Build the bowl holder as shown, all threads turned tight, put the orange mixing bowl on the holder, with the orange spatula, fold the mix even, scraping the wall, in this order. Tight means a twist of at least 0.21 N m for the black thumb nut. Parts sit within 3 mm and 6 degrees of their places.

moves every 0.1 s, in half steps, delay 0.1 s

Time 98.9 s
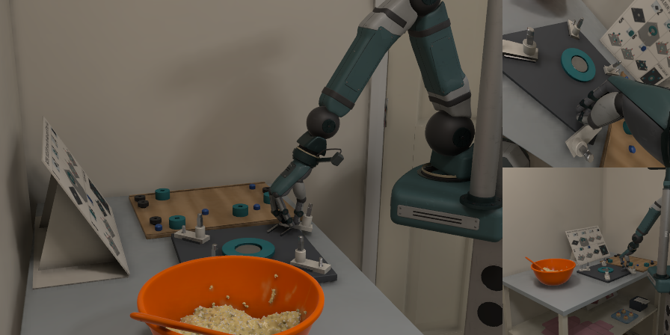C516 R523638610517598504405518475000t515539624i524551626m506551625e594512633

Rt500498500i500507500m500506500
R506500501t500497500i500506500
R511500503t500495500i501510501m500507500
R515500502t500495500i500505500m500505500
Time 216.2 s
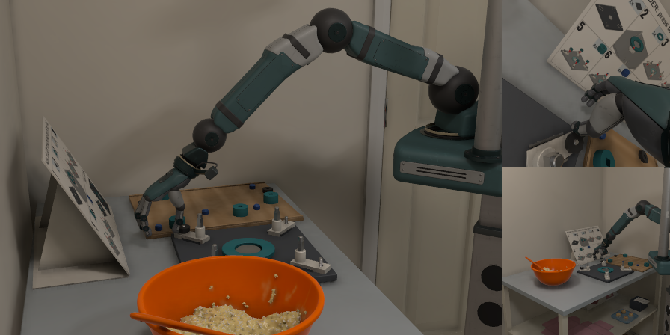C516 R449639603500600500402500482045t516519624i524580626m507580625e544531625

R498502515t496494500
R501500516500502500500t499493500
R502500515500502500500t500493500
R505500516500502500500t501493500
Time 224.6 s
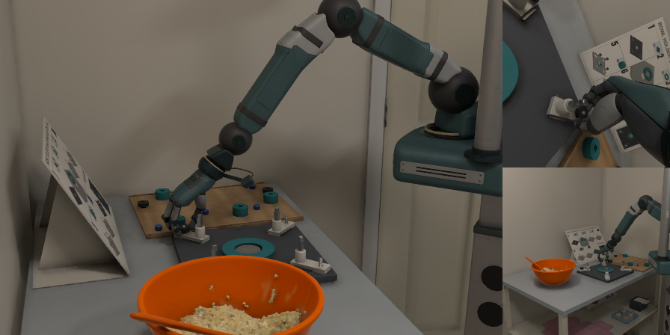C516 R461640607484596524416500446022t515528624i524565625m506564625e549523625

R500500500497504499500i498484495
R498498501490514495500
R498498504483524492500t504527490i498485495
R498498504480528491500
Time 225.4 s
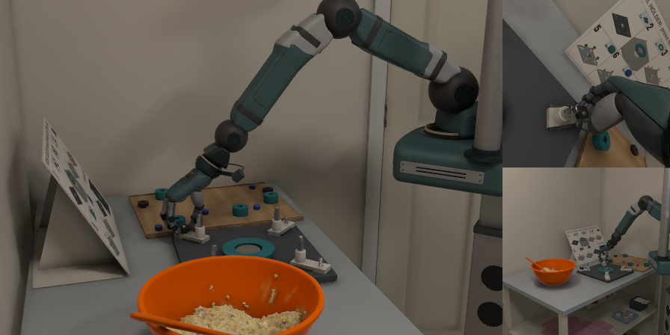C516 R460640607497600507404499471020t510528624i524563625m507564625e548523626

R499500506479530497500
R500500504479530497500
R500500504477532498500t513532487
R501500506476532499500
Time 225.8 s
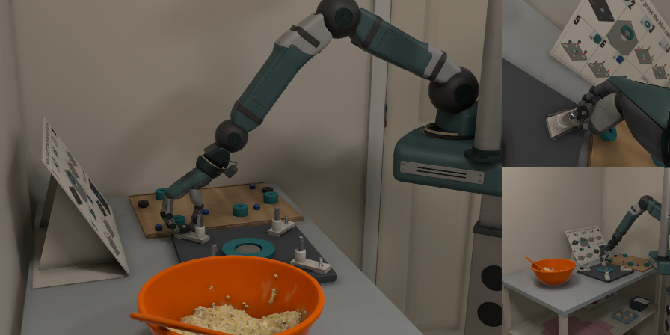C516 R460640607500600492400499493020t508529623i524563625m507565625e548523627

R500500504480528498500
R499500503488516500500t515531487m498483493
R499500503496506500500
Rt517531487
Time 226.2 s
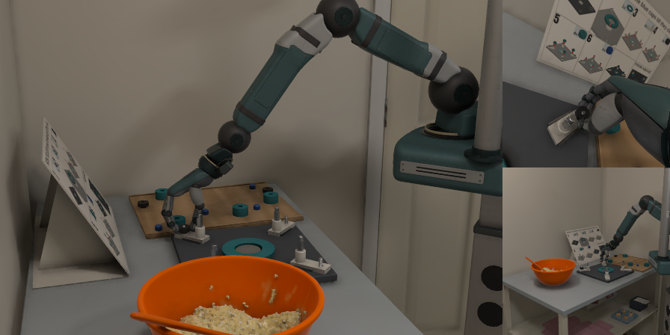C516 R460640607498598481400500508020t508529623i524563625m507565625e548523628

hold
Rt518532487
hold
R500500500
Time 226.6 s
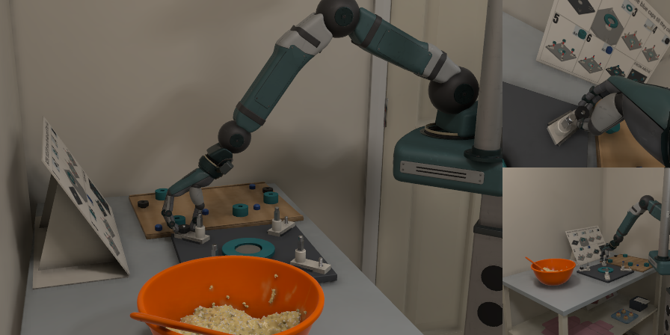C516 R460640607498598481400500508020t509529623i525563625m507565625e548523628

Rt518532486i497484494
Rt512522493i498489496m499489496
Rt497505498i499498499m500497499
Rt492498500i500502500m500501500
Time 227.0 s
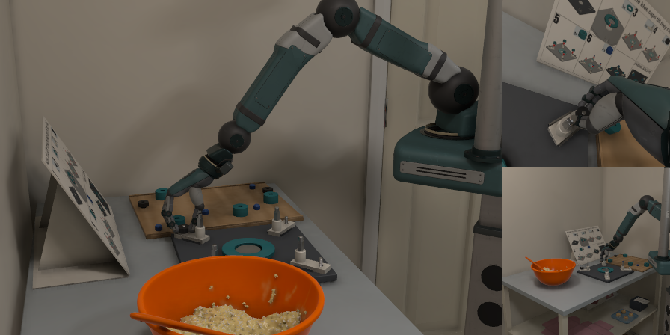C516 R460640607498598481400500508020t519528624i525562625m507565625e548523628

Rt491497499i500504500m500503500
Rt494496499i500505500m500504500
Ri500504500
R500500500503496501500t499498500
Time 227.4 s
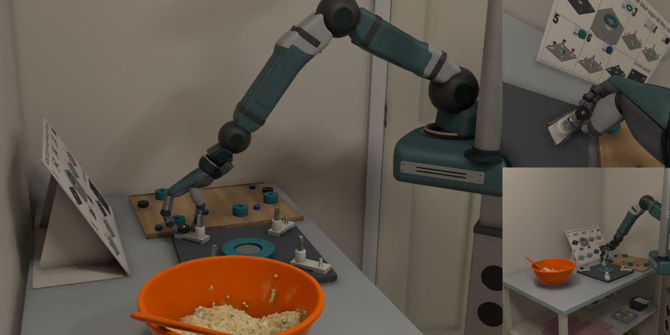C516 R460640607498598481400500508028t510525623i524567625m507569625e548523628

R500500500510486501500t502499501m500499500
R499498498517476501500t503500501i500501500m500499500
R499498498522472501500t504501501
R501500497522470501500i499501500
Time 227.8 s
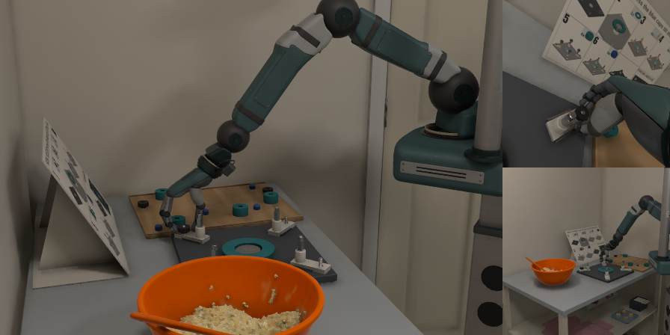C516 R460640607499599490400499497031t512523624i525569625m507569625e548523628

R501500497521470503500t502501500
R502500496521470503500
R502500496521470503500t501500500
R501500494520470506500
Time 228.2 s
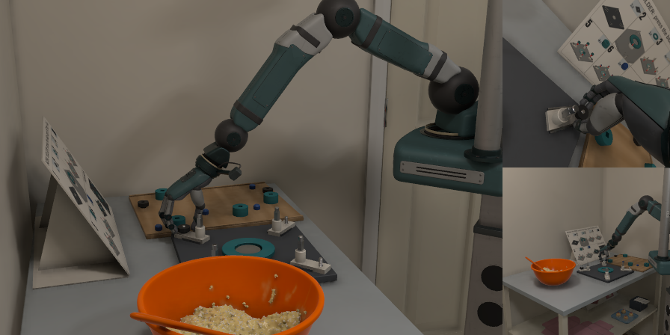C516 R461640607498600505403499475030t514524624i524569625m507569625e548523627

R502500496520472506500
R502500496518474506500
hold
R500500500504496502500
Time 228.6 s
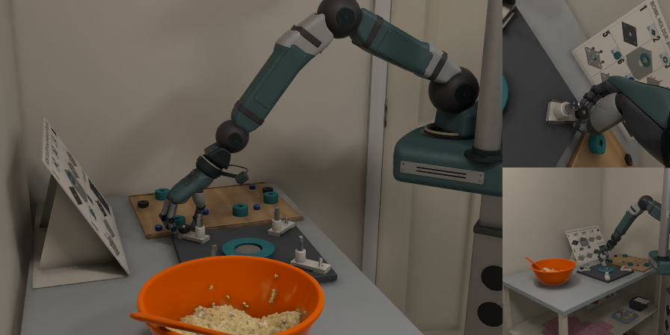C516 R461640607492598518410500457030t515524624i524569625m507569625e548523626

hold
R500498500500500500500t500505500i500497500m499496500
hold
R500500500i500496500m500496500
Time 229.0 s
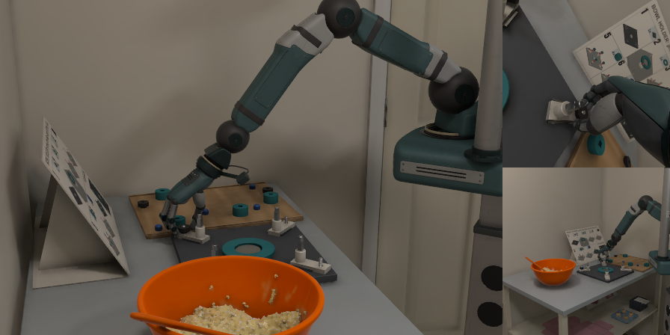C516 R461640607491598518410500456027t515526624i524568625m507567625e548523625

Rt500499500i500496500m500496500
Rt501508498i500498499m500497499
Rt502521494i499492498m499492497
Rt504533488i498487496m499487494
Rt504533487i498486496m499486494
R500500500497504499500i498484495m500485494
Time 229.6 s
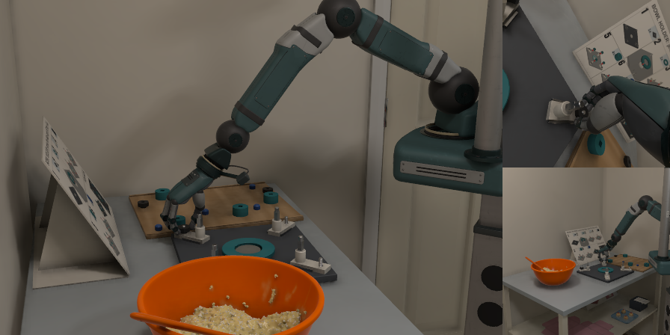C516 R461640607491598518410500456021t515529624i524566625m506565625e548523625

R498498501491512496500t504532487
R497498502485522495500
R497500502482526494500m499485493
R498500504482526494500
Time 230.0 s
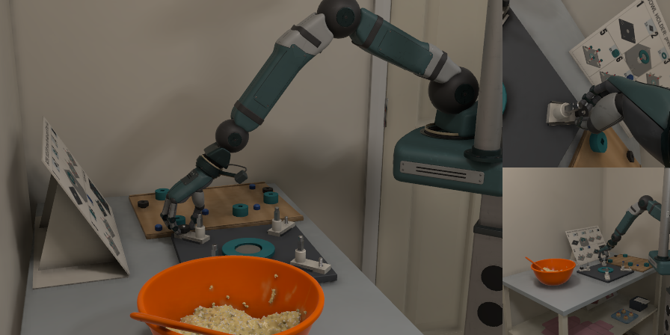C516 R461640607495599511406499466020t513529624i525565625m507565625e548523626

R498500504482526494500
R498500504481528496500
R499500506479528497500t510532486
R499500506480528498500
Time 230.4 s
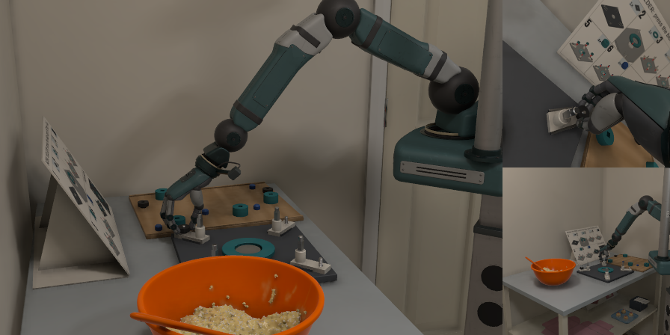C516 R461640607500600498401500484020t509530624i525564625m506565624e548523627

R499500506480526498500
R498500504483524499500t513532486
R499500503490514499500
R499500503t516532487m499483493
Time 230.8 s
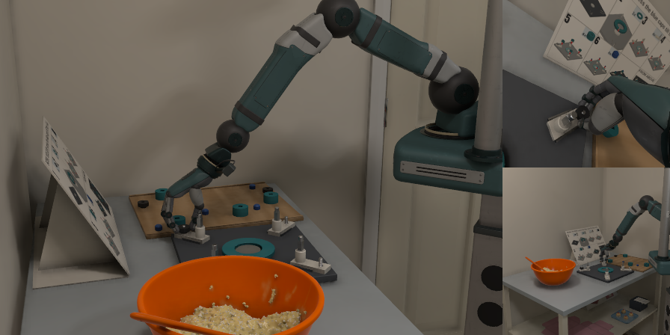C516 R461640607500599487400500500019t507530623i525563625m506565625e548523627

hold
Rt518532487
hold
hold
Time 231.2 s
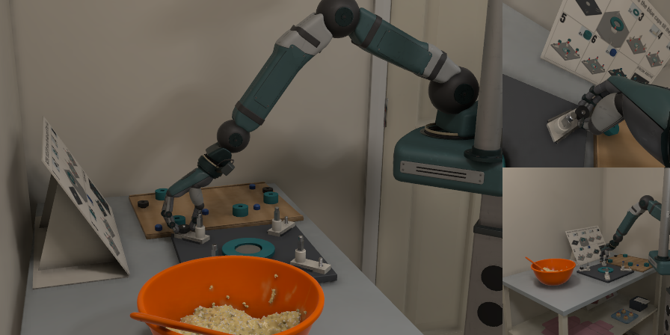C516 R461640607500599486400500502019t509530623i525564625m505564624e548523628

Rt517532486i496485495m500486494
hold
Rt512522493i497490497m500491497
Rt503505499i500497499m500498499
Rt500498500i501501500m500501500
Rt500497500i501503500m500503500
Rt501496500i500505500m500504500
